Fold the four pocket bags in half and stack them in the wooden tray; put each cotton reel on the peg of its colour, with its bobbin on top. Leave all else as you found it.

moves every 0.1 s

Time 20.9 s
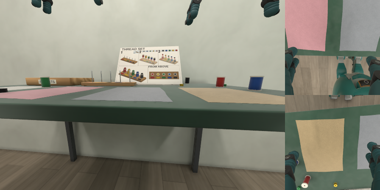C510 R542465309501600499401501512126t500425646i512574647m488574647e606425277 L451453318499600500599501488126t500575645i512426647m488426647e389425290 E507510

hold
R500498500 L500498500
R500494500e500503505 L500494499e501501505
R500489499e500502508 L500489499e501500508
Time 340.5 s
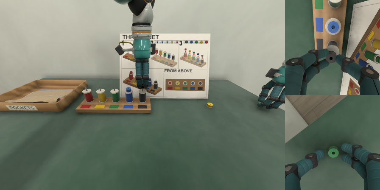C532 R630559330500600500445500416032t500475645i512525646m488524646e617487258 L500539334501600498502502600011t500514645i512485646m488487647e443455293 E503532

R500504500t500503500i500498500m500498500 L500504500
Rm500498501 L499504500
Rt500505500i500496500m500496500 L499505500
Rt500505500i500496500m500496500 L500506500
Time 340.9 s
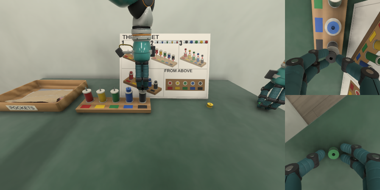C532 R630560330500600500445500416027t500478645i512522646m488522647e616487258 L500540334501600498502502600011t500514645i512485646m488487647e443457293 E503532

Ri500496500m500495500 L500505500
Rt500505500i500496500m500495500 L500504500
Rt500505500i500496500m500495500 L500503500
Ri500496500m500495500
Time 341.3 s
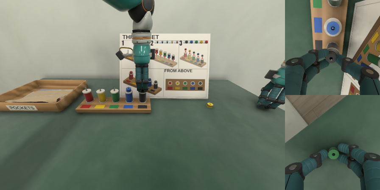C532 R630561330500600500445500416016t500484645i512518646m488517647e617487258 L500542334501600498502502600011t500514645i512485646m488487647e443458293 E503532

Rt500499500i500496500m500498500
Rt500499500i500496501m500500499
Ri500496501
Ri500495500
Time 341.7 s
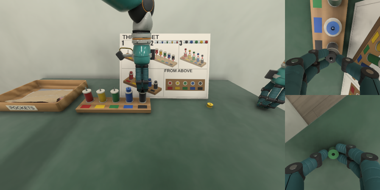C532 R630560330500600500445500416015t500483646i512514647m488516646e617487258 L500542334501600498502502600011t500514645i512485646m488487647e443458293 E503532

Ri500494500
Rt500503499i500498499m500499500
Rt500506498i500497498m500496499 L500501500t500494498i500505498m500505498
Rt500509496i500495497m500494498 Lt500498499i500502499m500502499
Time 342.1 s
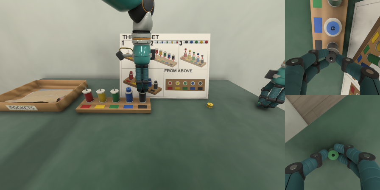C532 R630560330500600500445500416012t500484645i512511646m488517646e617487258 L500542334501600498502502600011t500514645i512485646m488487647e443458293 E503532

Rt500508497 Lt500501500i500499500m500499500
Rm500493498 Lt500502500i500498500m500498500
Lt500503500i500496500m500496500
Ri500497499m500492498 Lt500504500i500496500m500495500
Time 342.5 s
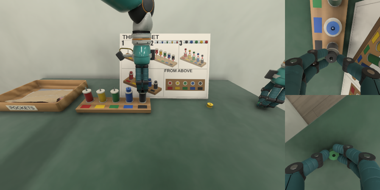C532 R630560330500600500445500416010t500486645i512509645m488516646e617487258 L500543334501600498502502600016t500517646i512483646m488485647e443458293 E503532

Lt500509500i500492500m500491500
Li500495500
Lt500505500
hold
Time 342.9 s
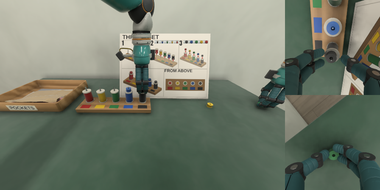C532 R630560330500600500445500416010t500486645i512509645m488516646e617487258 L500543334501600498502502600031t500525646i512477646m488477647e443458293 E503532

hold
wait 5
Ri500498500m500492497 L500499500t500501500i500499501
R500498500 L500496500
R500495500 L500492500i500498500m500499499e501491499
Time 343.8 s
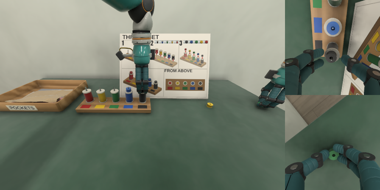C532 R630560330500600500445500416010t500486645i512509646m488516646e617487258 L500542334501600498502502600033t500525646i512476647m488476647e443458293 E503532

R500491500t500505498i500498499 L500488500t500501500m500499500e501489499
R500490500t500504499i500499500m500493498 L500486500
R499494500 L500491500m500499500
L500496500
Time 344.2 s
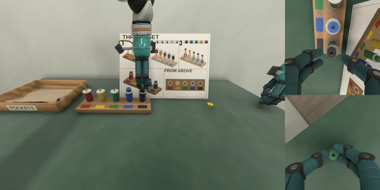C532 R629557330500600500445500416010t500485645i512509646m488516646e618486258 L500537334501600498502502600034t500526646i512475646m488475647e443454293 E503532

R500500500m500494498 L500500500
hold
hold
L499499500
R499499499 L498498500
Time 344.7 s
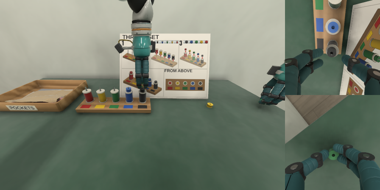C532 R629557330500600500445500416010t500485645i512509646m488516646e618486258 L499537334501600498502502600035t500526646i512475646m488475647e443454293 E503532

R495497498 L495495498
R492494496 L491492496t500501500i500499500m500499500
R486493494500499500500e508493493 L483491493
R480494493500498500500 L476491490500499500500
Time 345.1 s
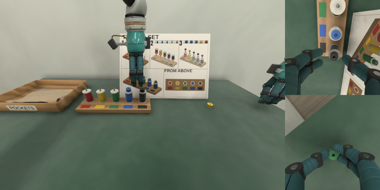C532 R625554328500600500446500416010t500485645i512509646m488516646e620484255 L494534332501600498502502600036t500527646i512474647m488474647e438450292 E503532

R475495493500496500500 L468494485501498500500
R471497492500495500500 L463497481501497501500t500501500i500499500m500499500
R470497491500494501500 L460498479500497501500
R469497491500494501500 L459498479500497500500
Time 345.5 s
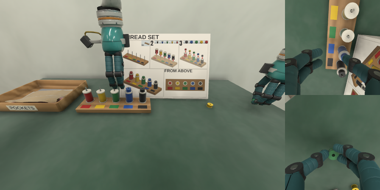C532 R613553325500600500452500412010t500485645i512509646m488516646e623483252 L478532324500600500498500600038t500528646i512473647m488473647e423444289 E503532

R468497491500494500500 L458498479500497500500
R468498491499494500500 L458499479t500501500i500499500m500499500
R469498491499494501500i500501500 L459499479500498501500
R469498492500495501500 L459500479500497501500
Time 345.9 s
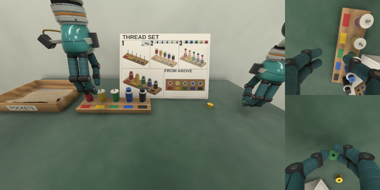C532 R599552322500600500460500408010t500485645i512510646m488516646e623484252 L460532315500600500494500600039t500529646i512473647m488472647e405440281 E503532

R469498492500495500500 L458500478500496501500
R469498493500494500500 L458501478499495500500e466494474
R470498496500494500500 L459503479499494500500
R471499497499495501500 L459504479500494500500
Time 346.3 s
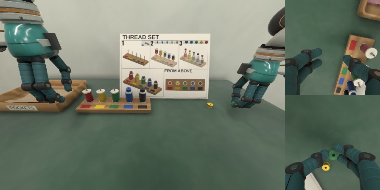C532 R586551319500600500468500405011t500485645i512510646m488516646e622484254 L443532305500600500486500599039t500529646i512472647m488472647e390438270 E503532

R471499497499495501500 L458505478500494501500
R471498497500495500500 L459504478499494501500t500501500i500499500m500499500
R471499497500494500500e491500510 L459504478499494500500
R471499497500494500500 L459504479500494500500
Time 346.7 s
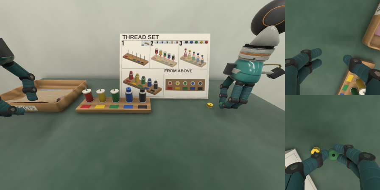C532 R574551318500600500476500403011t500485645i512510646m488516646e618486258 L425534296501600500478500597041t500529646i512472647m488472647e377439255 E503532

R472498497500495500500 L459505479500494500500
R473499496500495500500 L461505479500494501500
R476499497500496500500 L466503482500495501500
R481500498500497500500 L473502486500496500500
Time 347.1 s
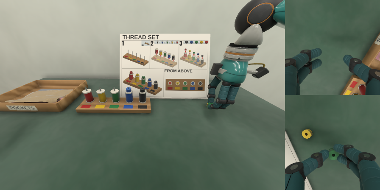C532 R563550317500600500482500402011t500485645i512510646m488516646e613487262 L409536288500600500470500595041t500530646i512472647m488471647e367442239 E503532

R489500499500498500500 L483502491499497500500
R494500500 L492501496
L497500499
hold
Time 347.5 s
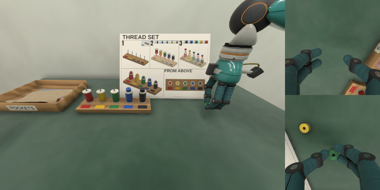C532 R560550317500600500483500401011t500485645i512510646m488516646e612487263 L406536286500600500468500595041t500530646i512472647m488471647e366443234 E503532

hold
hold
B500502500
B500507500
B500514500
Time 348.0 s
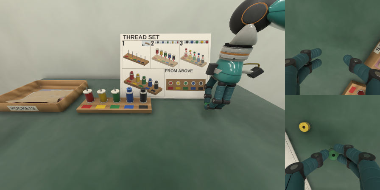C532 R560550317500600500483500401011t500485645i512510646m488516646e611487263 L405536286500600500468500595041t500530646i512472647m488471647e365443234 E503532

B500520500
B500526499
B499530499
B499533500
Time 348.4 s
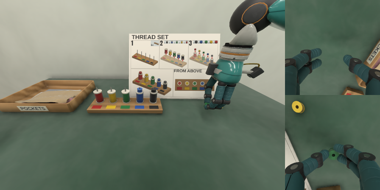C532 R558551316500600500483500401011t500485645i512510646m488516646e611488262 L404537285500600500468500595041t500530646i512472647m488471647e365444233 E503532

B500534500
B500534499
B500531499
B500527500
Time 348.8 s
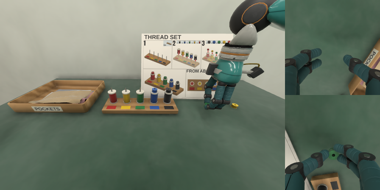C532 R558551316500600500483500401011t500485645i512510646m488516646e611488262 L403537285500600500468501595041t500530646i512472647m488471647e365443233 E503532

B500522500
B500516500
B500509500
hold
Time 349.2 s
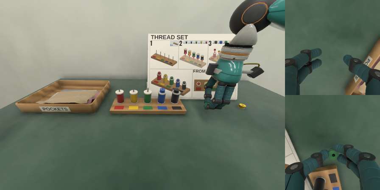C532 R560551315500600500484500401011t500485645i512510646m488516646e612488262 L405537284500600500468501595041t500530646i512472647m488471647e366443231 E503532

hold
hold
hold
hold
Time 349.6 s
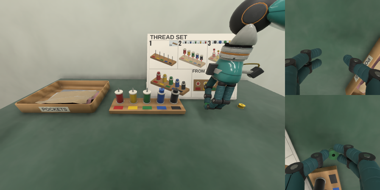C532 R559551315500600500484500401011t500485645i512510646m488516646e611488262 L405537283500600500468500595041t500530646i512472647m488471647e365443231 E503532

hold
hold
R500499500 L499500499
R499496501 L497501498
R498489502500498500500 L492502494500499500500
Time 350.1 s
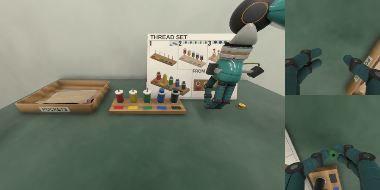C532 R559550315500600500484500401011t500485645i512510646m488516646e611488262 L405537283500600500468500595041t500530646i512472647m488471647e365444231 E503532

R496483503500497500500 L487502490500497500500
R492479505500496500500 L480503485500496500500
R487478507500496500500 L475505481500496500500
R481478509500495500500 L471505478500495500500
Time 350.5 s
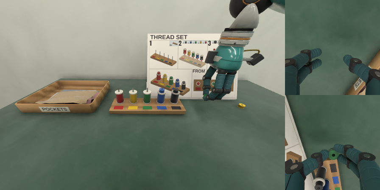C532 R556542318500600500489500401011t500485645i512510646m488516646e609484265 L397539277500600500463500593041t500530646i512472647m488471647e363445221 E503532

R475481510500494500500 L469505477500494501500
R471485511500494500500 L469506477500494501500
R469488512500495499500 L470507477500494500500
R466492512499497500500 L472508478500494500500
